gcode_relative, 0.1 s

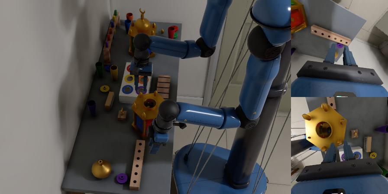R 431 -109 204, 7 25 -97, 97 -25 0, 27. L 431 214 187, 24 0 -97, 6 100 2, 27. Base. Camera 592 1054 1404, -11 -67 -73, -99 16 0

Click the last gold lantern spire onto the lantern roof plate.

T1 G91 G1 X-7.9 Y-18.4 Z-1.3 A-0.5 B0.1 C0.3 S27.5
